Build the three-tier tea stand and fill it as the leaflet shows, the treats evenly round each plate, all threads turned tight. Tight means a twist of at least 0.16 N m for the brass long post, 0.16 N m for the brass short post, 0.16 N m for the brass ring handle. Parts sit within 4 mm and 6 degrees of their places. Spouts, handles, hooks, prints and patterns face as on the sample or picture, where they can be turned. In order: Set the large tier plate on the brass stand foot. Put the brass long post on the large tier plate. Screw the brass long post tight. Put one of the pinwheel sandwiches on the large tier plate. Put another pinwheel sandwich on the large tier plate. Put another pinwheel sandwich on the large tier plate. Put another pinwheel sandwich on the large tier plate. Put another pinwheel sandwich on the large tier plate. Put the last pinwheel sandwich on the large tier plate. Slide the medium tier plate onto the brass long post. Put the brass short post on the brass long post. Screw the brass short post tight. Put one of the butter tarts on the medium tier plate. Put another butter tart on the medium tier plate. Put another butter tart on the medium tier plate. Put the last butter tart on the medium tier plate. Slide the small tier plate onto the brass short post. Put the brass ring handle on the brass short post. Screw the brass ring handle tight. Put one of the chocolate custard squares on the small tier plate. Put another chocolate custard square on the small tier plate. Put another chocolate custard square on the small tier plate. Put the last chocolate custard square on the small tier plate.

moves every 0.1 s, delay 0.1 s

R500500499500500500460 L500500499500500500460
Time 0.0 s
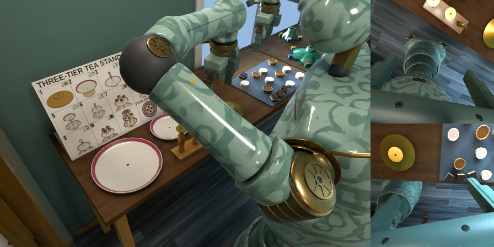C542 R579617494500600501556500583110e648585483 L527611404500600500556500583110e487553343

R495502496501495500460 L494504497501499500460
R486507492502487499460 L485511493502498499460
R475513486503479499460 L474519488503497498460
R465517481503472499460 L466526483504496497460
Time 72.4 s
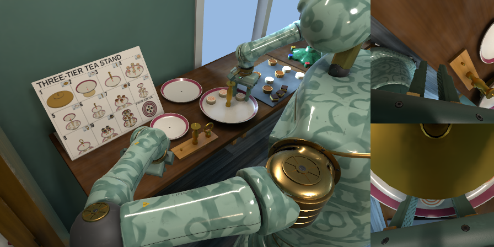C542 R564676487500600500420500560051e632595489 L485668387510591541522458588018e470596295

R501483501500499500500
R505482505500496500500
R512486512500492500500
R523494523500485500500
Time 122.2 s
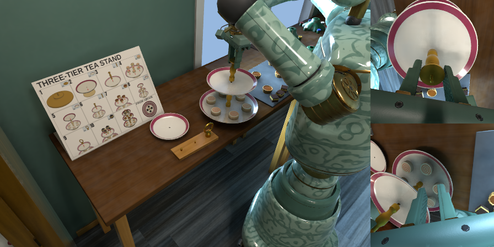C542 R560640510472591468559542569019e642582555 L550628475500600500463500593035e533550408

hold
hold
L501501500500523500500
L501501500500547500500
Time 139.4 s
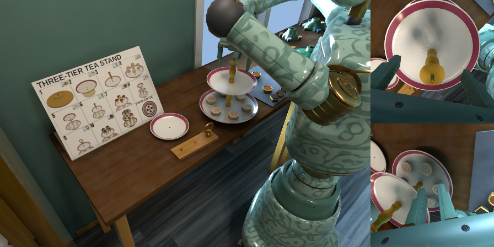C542 R560640510472591468559542569019e642582555 L550630475500600500594500466099e527558408

L501499500500442500500
L501499500499441500500e510488502
L500499499499441500500e502498501
L500500499500442501500e500500500
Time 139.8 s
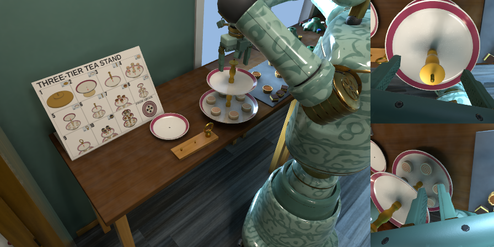C542 R560640510472591468559542569019e642582555 L550630475500600500586500551099e533550409

L500500500500442501500e500500500
L501499500500455500460e501499500
L501499500500477500460
L500500499500494500460
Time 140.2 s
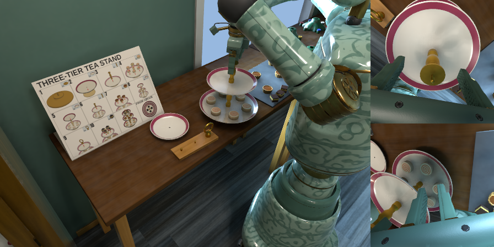C542 R560640510472591468559542569019e642582555 L550630475500600500531500595072e533550409

L500500499500500500460
L500500499500501500460
L501499500500501500460
L501499500500500500500
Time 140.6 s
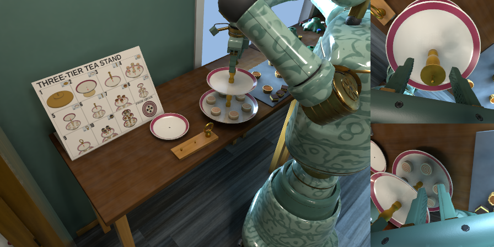C542 R560640510472591468559542569019e642582555 L550630474500600500529500596059e533549409

L500500500500500500460
L500500499500500500490
L500500499500500500490
L500500499500513500490
L500500499500536500500
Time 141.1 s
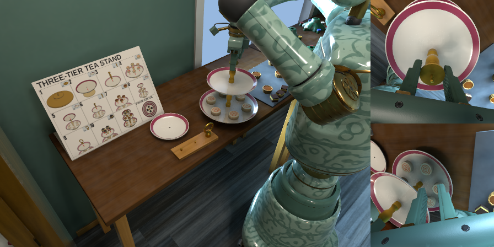C542 R560640510472591468559542569019e642582555 L550630475500600500529500596035e533549409

L500500499500553500500
L500500499500558499500
L500500499500559499500
L500500499501559499500
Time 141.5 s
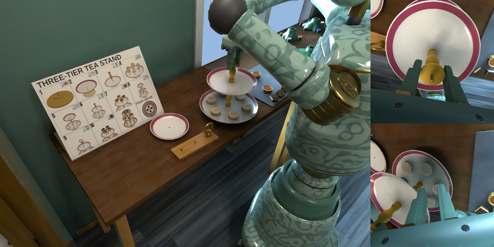C542 R560640510472591468559542569019e642582555 L550630475499600500583501556035e527558408

L500500499501559499500
L500500499500559499500
L500500499500559499500
L501500499500558499500
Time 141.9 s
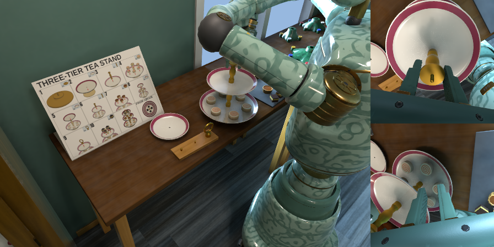C542 R560640510472591468559542569019e642582555 L550630475499600500596501471035e521569408

L501500499500558498500
L501500499499559499500
L500501499499559499500
L500501499499559499500
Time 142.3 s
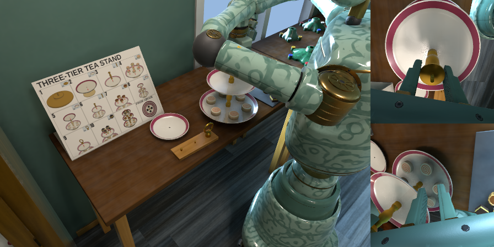C542 R560640510472591468559542569019e642582555 L550630475499600501539501408035e519580409

L500501499499559499500e500528507
L500501499499558500500
L500501499500558500500
L500501499500559500500
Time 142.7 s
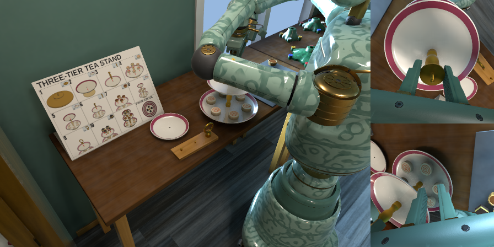C542 R560640510472591468559542569019e642582555 L550630475500600500454500411035e518591411

L500501499500559500500e502516503
L500501499500559499500e501507501
L500501499500559499500e500501500
L500501499500558499500e499500499
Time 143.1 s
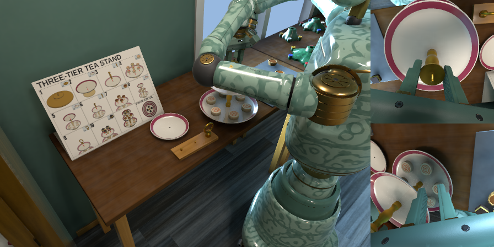C542 R560640510472591468559542569019e642582555 L550630475499600500402499479035e519597412

L500501499500545499500e500501500
L500501499500523499500
hold
hold
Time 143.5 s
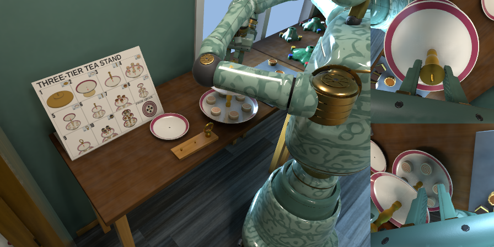C542 R560640510472591468559542569019e642582555 L550630475499600500409499541035e519597412

hold
L500501499500499499510
L500501499500499499509
hold
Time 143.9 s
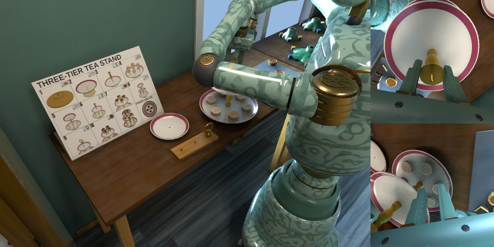C542 R560640510472591468559542569019e642582555 L550630475499600501409499542044e519597412

hold
L502499500499487500540
L501499500499463500540
L501499500500446500540
